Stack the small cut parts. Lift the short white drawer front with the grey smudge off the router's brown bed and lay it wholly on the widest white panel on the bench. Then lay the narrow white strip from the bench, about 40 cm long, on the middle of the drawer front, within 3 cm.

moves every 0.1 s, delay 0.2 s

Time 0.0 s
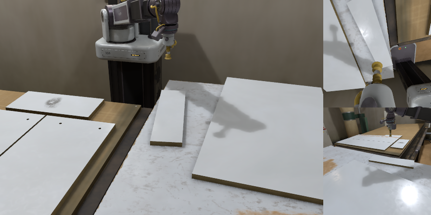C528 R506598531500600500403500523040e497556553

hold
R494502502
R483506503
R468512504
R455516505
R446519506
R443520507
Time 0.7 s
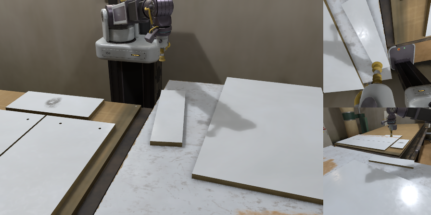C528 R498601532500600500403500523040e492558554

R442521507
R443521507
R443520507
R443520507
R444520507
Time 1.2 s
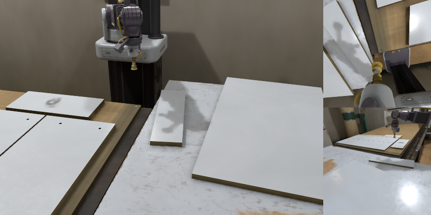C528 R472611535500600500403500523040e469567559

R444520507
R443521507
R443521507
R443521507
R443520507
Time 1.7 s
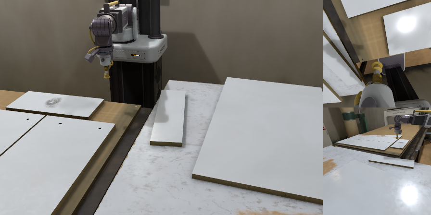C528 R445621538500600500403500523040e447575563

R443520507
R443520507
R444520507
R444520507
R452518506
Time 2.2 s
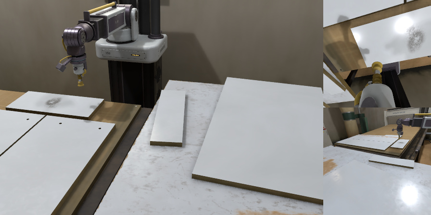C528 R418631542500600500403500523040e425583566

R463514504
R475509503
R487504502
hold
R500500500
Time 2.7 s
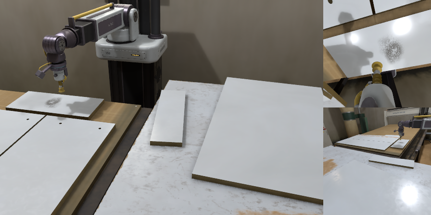C528 R399638544500600500403500523040e407589568

hold
R500500500500500500460
R495504500
R487509502
R481520503
R480529503
R486531502
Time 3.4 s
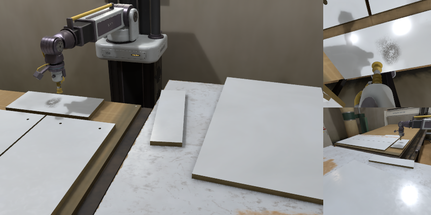C528 R396639544500600500403500523000e405591568

R493525501
R498516501
R500510500
R500505500
hold
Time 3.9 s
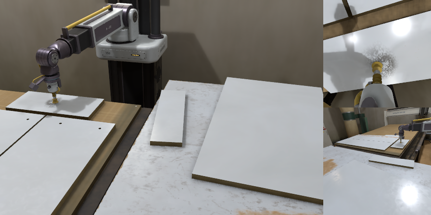C528 R391651545500600500403500523000e400601568

hold
R500495500
R501486500
R507471499
R514462497
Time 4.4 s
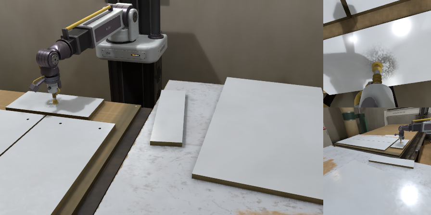C528 R391652545500600500403500523000e400601568

R521467495
R523481495
R517492497
R508497499
hold
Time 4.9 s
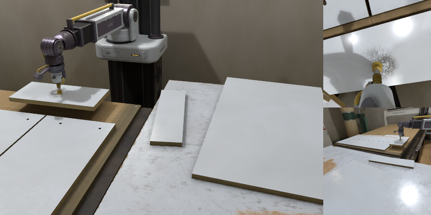C528 R398639544500600500403500523000e406591567

hold
R512498497500497500500
R526498494500494500500
R544498490500490500500
R554498488500488500500
R560497487500486500500
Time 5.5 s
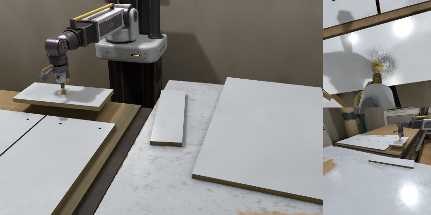C528 R403639542500600500402500520000e411591566

R562497486500486500500
R563497486500486499500
R563498486500486499500
R564498486500485499500
R563497486500485500500
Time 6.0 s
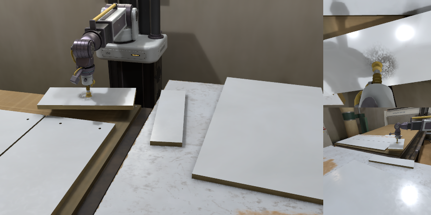C528 R431639536499600500400499498000e434591561

R563497486500485500500
R563497486500485499500
R562497486500486499500
R562497486500486499500
R563497486500486500500
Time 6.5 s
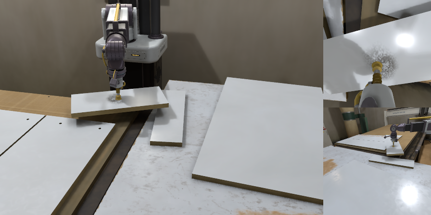C528 R461639530499600500403500474000e459591554

R563498486500485500500
R562498486500485499500
R562497486500486499500
R562497486500486499500
R563497486500486500500
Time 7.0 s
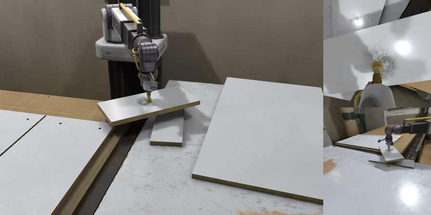C528 R491639523500600500413500452000e484591547

R562497486500485500500
R563497486500485500500
R562497486500486499500
R562497486500486499500
R563497486500486499500
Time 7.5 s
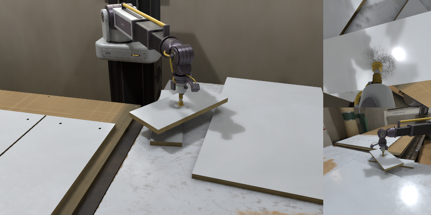C528 R521639516499600500427500432000e510590539

R563497486499485500500
R562497486499485500500
R562497486500485500500
R562498486500486500500
R562501486500486500500
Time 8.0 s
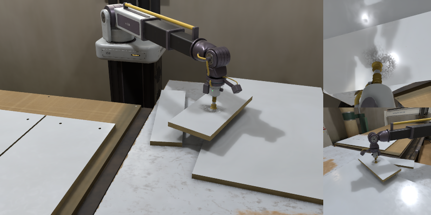C528 R551639509500600500445500417000e537590531

R559509487500487500500
R552518489500489499500
R535524492500492499500
R518523496500495500500
R504517499
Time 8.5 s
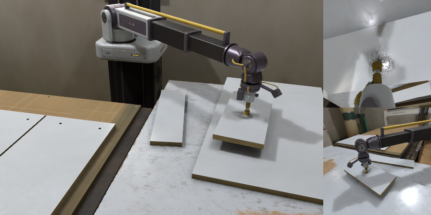C528 R579643503500600500465500406000e564594523

R500510501500499500500
hold
hold
R499502500500500500530
R499501500
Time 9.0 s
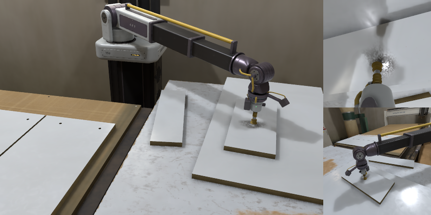C528 R584650502500600500469500405000e568600521

hold
hold
R500500500
hold
hold
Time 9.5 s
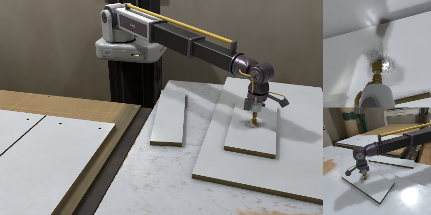C528 R584650502500600500469500405040e568601521

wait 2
R498489501
R494479502
R480474508
R464478514
R452487518
R446495520
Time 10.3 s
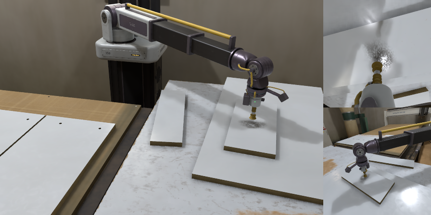C528 R582645502500600500469500405040e566595523

R445501521
R445503521
R445503521
R445503521
R445503521
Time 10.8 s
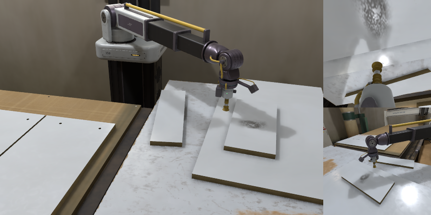C528 R557641512500600500469500405040e543593533

R445503521
R446502520
R448502519
R456502516
R467502513
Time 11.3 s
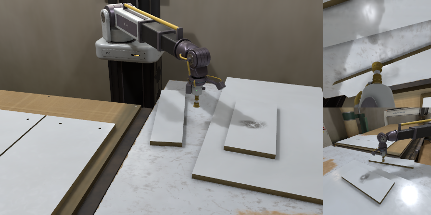C528 R531643522500600500469500405040e518594544

R481501507
hold
hold
hold
R492502504500500500460
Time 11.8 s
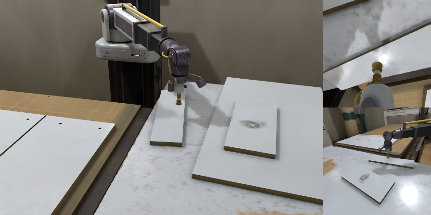C528 R517643527500600500469500405040e506595550

R483506507
R478516509
R480525507
R487526505
R494520502
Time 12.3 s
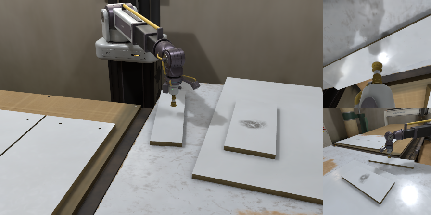C528 R511647529500600500469500405000e502597552

R498513501
R500509500
hold
hold
R500494500
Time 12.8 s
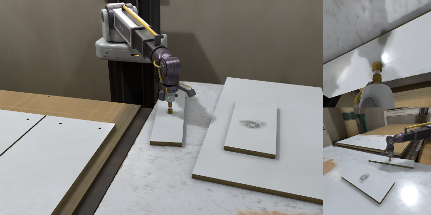C528 R508655530500600500469500405000e499604553

R501483500
R505465498
R510454496
R519460493
R524476492
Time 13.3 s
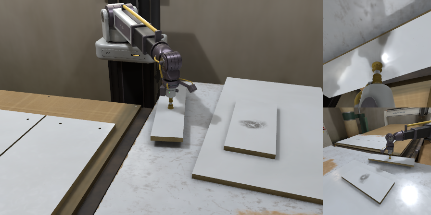C528 R510647530500600500469500405000e499600553

R519490493
hold
hold
hold
hold
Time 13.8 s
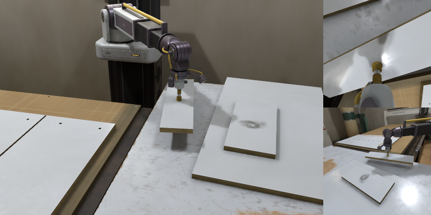C528 R517639527500600500469500405000e506591550

R510498497500501500500
R522497492500502500500
R538495486500503500500
R547494482500504500500
R553493480500505500500
R556494479500505500500
